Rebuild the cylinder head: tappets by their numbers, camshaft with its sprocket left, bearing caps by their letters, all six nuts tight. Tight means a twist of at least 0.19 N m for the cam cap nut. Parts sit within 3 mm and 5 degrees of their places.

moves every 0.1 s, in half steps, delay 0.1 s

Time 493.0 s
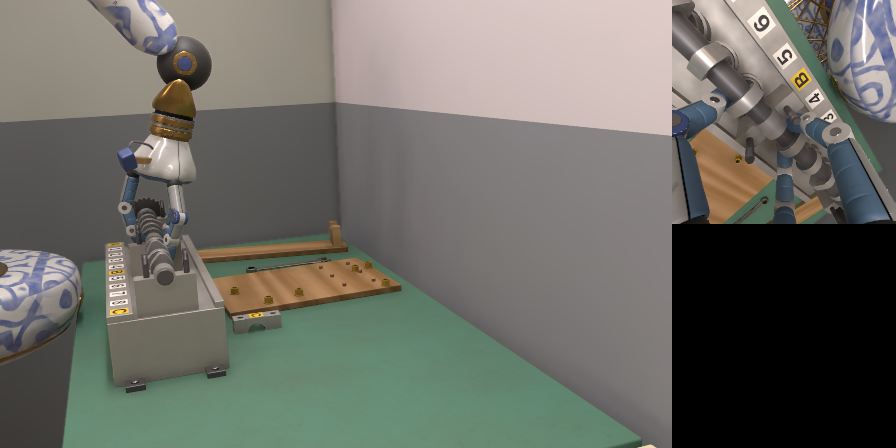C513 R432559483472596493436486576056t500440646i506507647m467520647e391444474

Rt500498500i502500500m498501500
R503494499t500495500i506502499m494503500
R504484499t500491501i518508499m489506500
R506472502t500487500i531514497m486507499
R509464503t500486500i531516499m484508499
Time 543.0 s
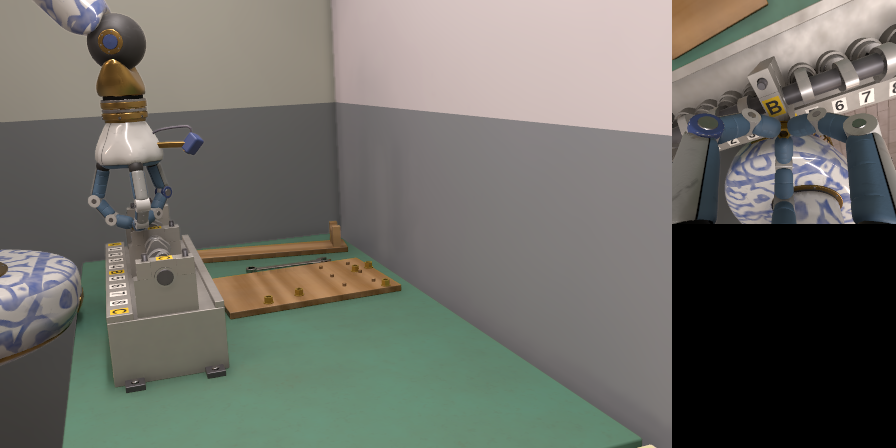C513 R429554479499600500438500422009t500488632i511506633m490506632e367440473

R500498500500566500500t500501500i498499499m501499499
R502498501500528500500t500499500i501500500m499500500
R500500500500494500500t500498500i501501500m499500500
R500500500500470500500t500498500i502501500m498501500
R500500500500438500500t500497500i503501500
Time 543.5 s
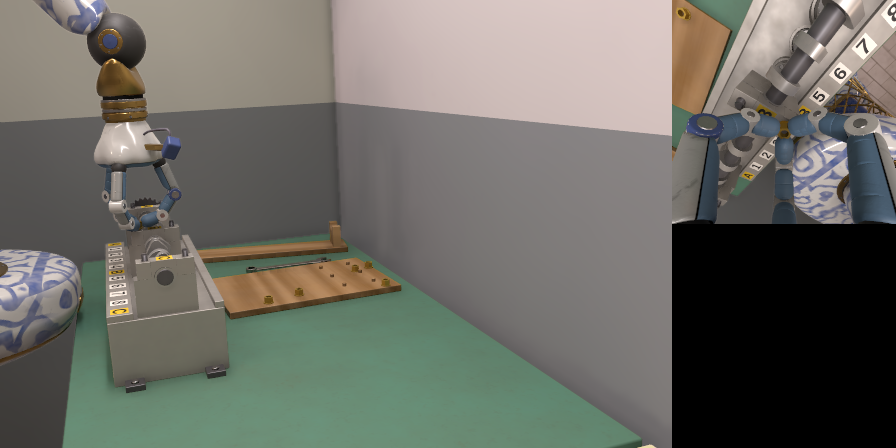C513 R430554479500600500409500458011t500487632i512507633m488507633e367440474

R500500500500410500500t500498500i502501500m498501500
R500500500500400500500i502501500
R500498500500398500500t500499500
R501498498500396500500m499501500
R500500500500398500500
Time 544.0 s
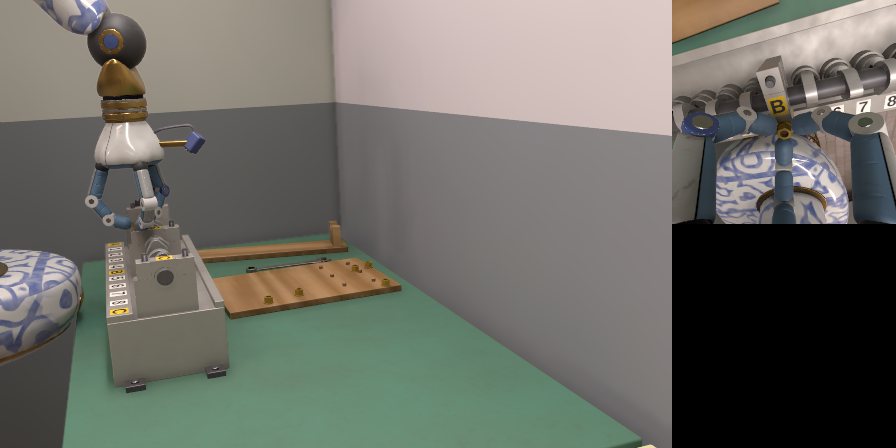C513 R430554479499600500467500406017t500484632i515508633m486508633e367440473

R500500500500398500500
R500500500500398500500
R501500498500396500500
R500500500500396500500
R500500500500398500500
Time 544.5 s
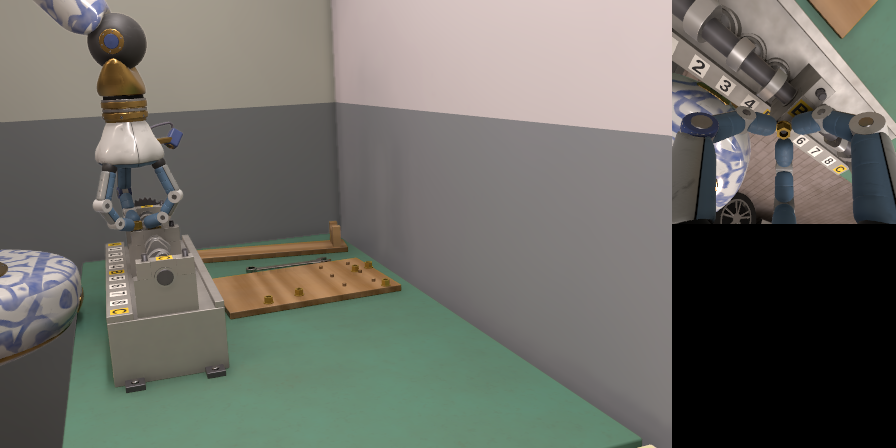C513 R430554479499600500559501420018t500483632i515508633m486509633e367440472

R500500500500398500500
R500500500500398500500
R500500500500398500500
R500500500500396500500
R500500500500398500500
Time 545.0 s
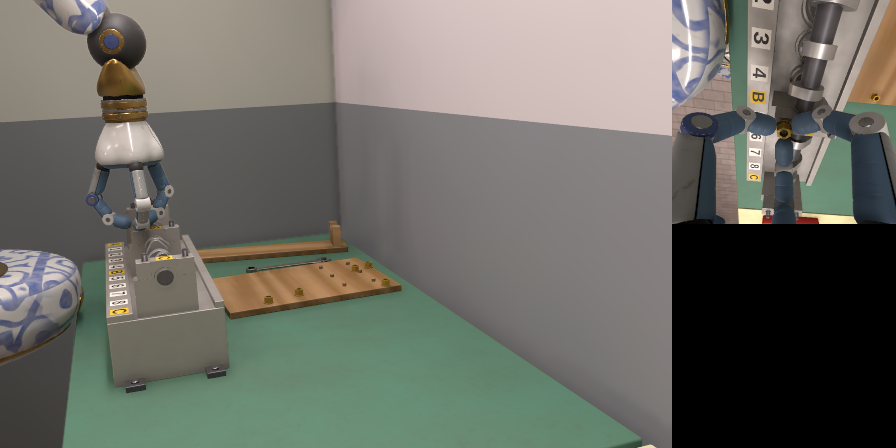C513 R430554479499600500600501504018t500483632i515508633m486509633e367440472

R500498500500398500500
R500498500500396500500
R500500500500398500500
R500500500500398500500
R500500500500398500500
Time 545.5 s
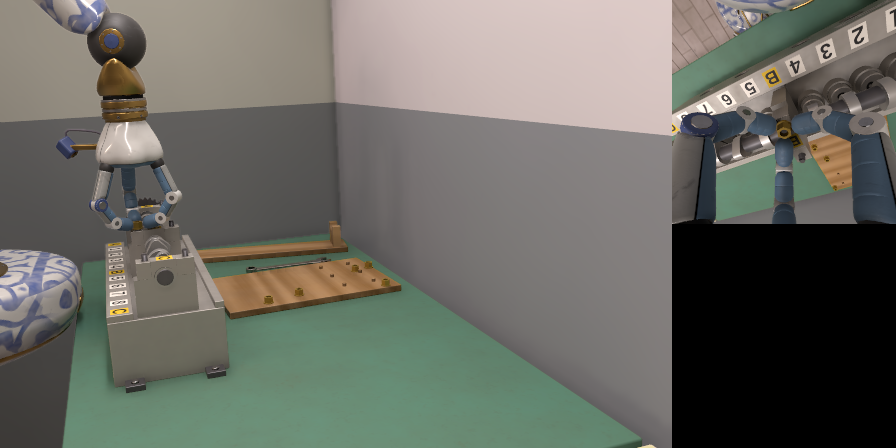C513 R430554479499600500552500585018t500483632i515508633m486509633e367440471

R500500500500396500500
R500500500500396500500
R500500500498396499500
R500500500498398499500
R500498500500402500500t500503500i497499500m502498500
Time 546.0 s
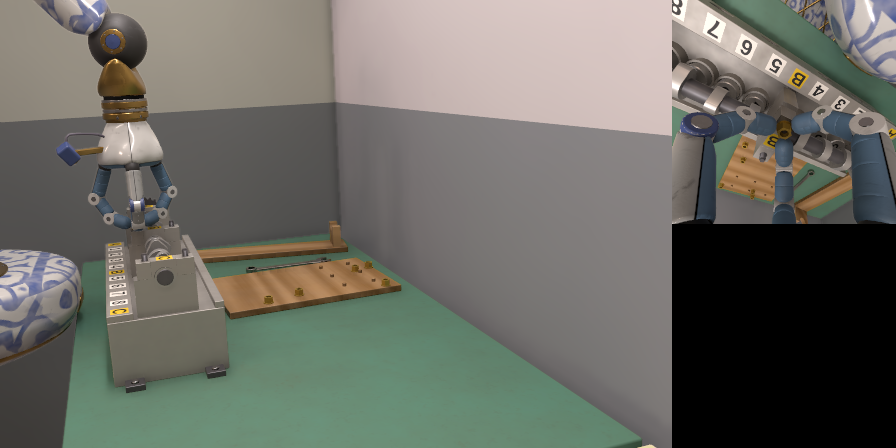C513 R430554479499600500458500591018t500483632i515508633m486509633e368440471

R500498500500426500500t500505500i495498500m504497500
R500500500500456500500
R500500500500480500500t500504501i495497500m504498500
R500500500500494500500t500499500i499499499m501500499
Rt500501498i497498497m503498497
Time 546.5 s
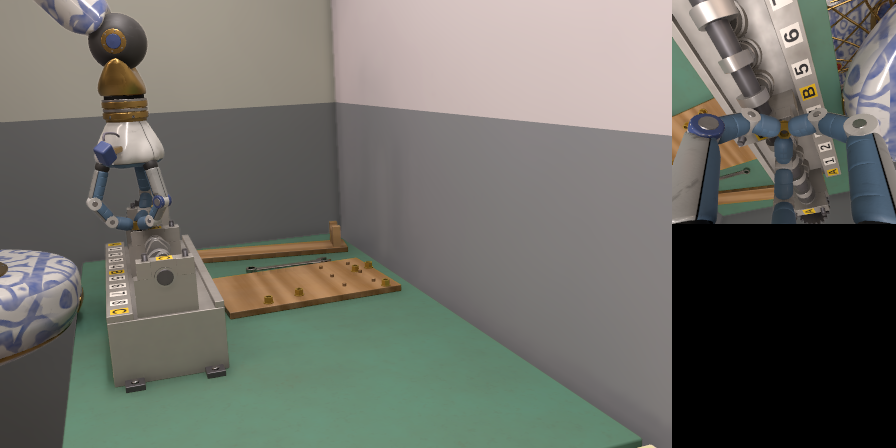C513 R430554479499600500415499553010t500488633i511507634m489506633e368440470

Rt500504496i494496494m506497495
R500500500500502500500t500504498i494497496m505497497
R500498500500514500500i495497497
R500498500500532500500
R500500500500564500500t500503498
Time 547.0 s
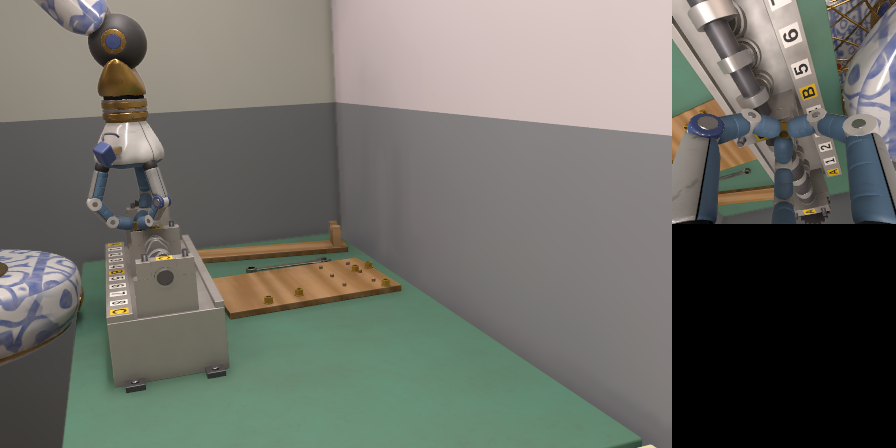C513 R429554479499600500417499556008t500488632i510506632m489506632e368440471

R500500500500590500500
R500498500500602500500i494497496m505497496
R500498500500604500500
R500500500500604500500
R500500500500604500500
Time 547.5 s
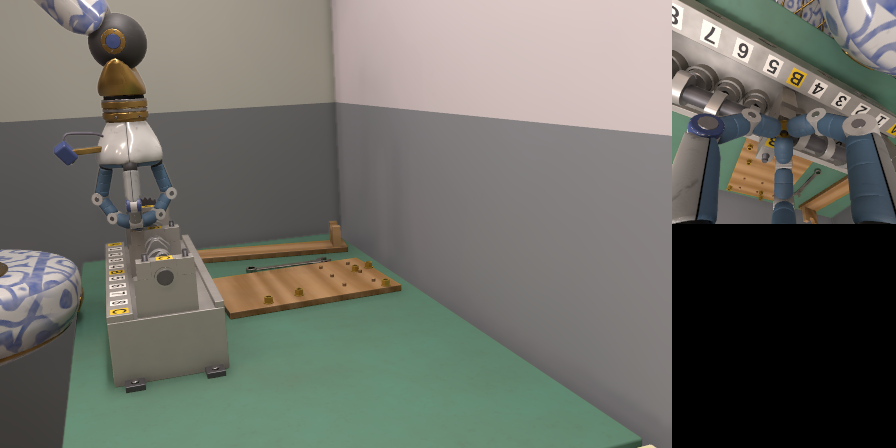C513 R430554479499600500483500599008t500488632i511506632m490506632e368440471

R500498500500604500500
R500498500500604500500
R500500500500604500500
R500500500500604500500e498500510
R500498500500604500500
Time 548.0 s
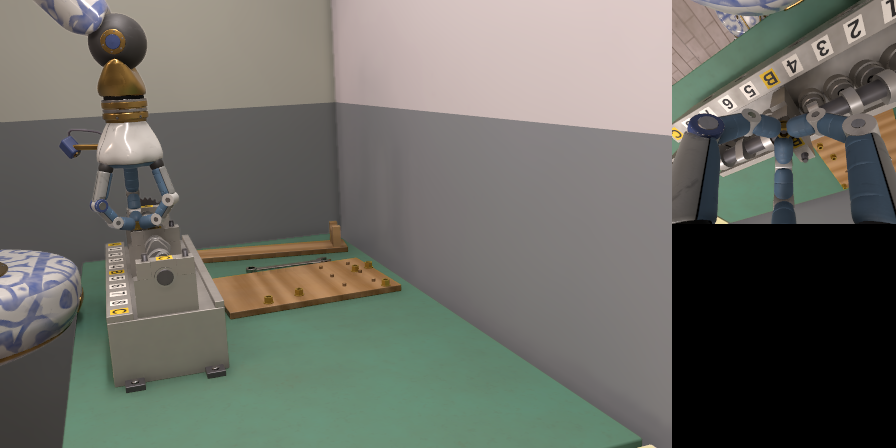C513 R430554479499600500573501568008t500488632i510506632m490506632e368440471

R500498500500604500500
R500498500500604500500
R500498500500606500500
R500498500500604500500
R500498500500604500500
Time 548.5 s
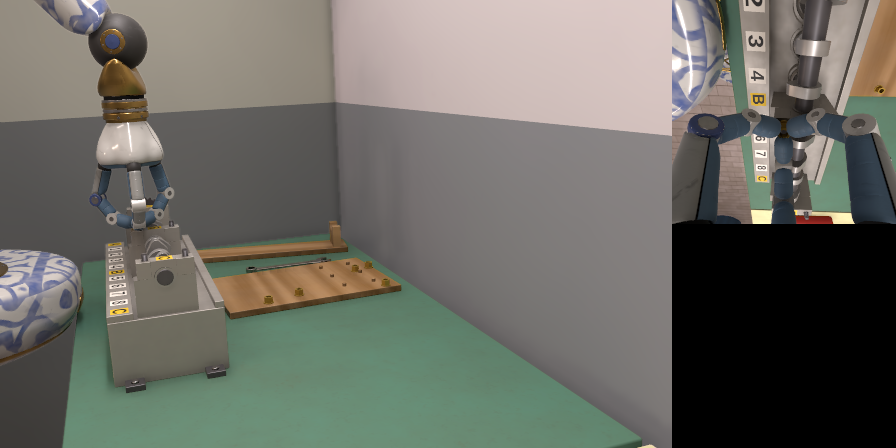C513 R430554479499600500597501475008t500488632i510506632m490506632e368440472

R500498500500604500500
R500498500500604500500
R500498500500604500500
R500498500498604499500
R500498500498604499500
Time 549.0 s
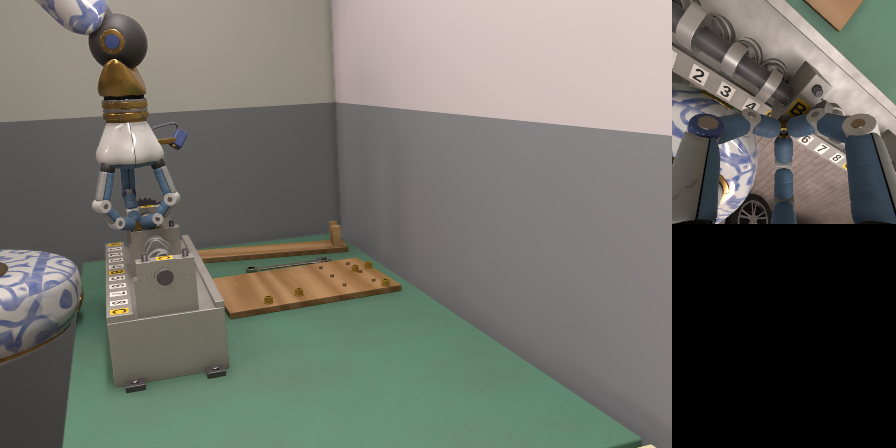C513 R430554479499600500533501406008t500488632i510506632m489506632e368440473

R500498500501604498500
R500498500501604498500
R500498500500604500500
R502498501500604500500
R500498500500598500500i496498497m503497498
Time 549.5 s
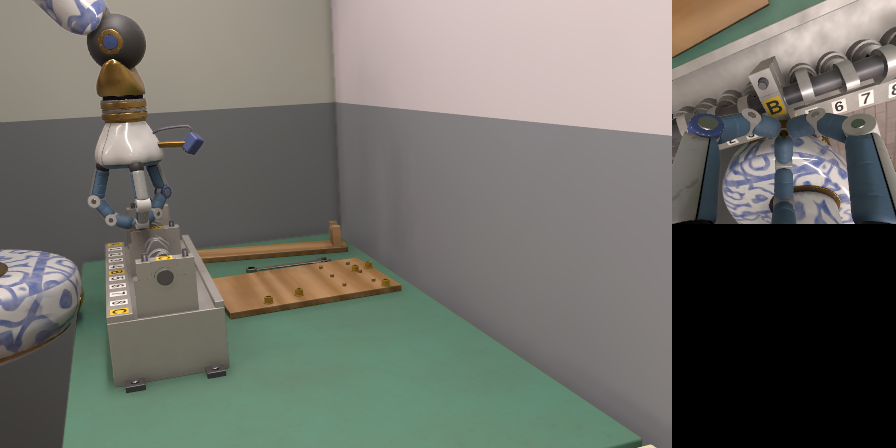C513 R429554479499600500439500421008t500488632i510506632m490506632e367440473

R500498500500566500500t500501499i499499499m501499499
R500498500500528500500t500499500i501500500m499500500
R500498500500496500500t500498500i501501500m499501500
R500500500500470500500t500498500i501501500m499501500
R500500500500438500500t500497500i502501500m498501500
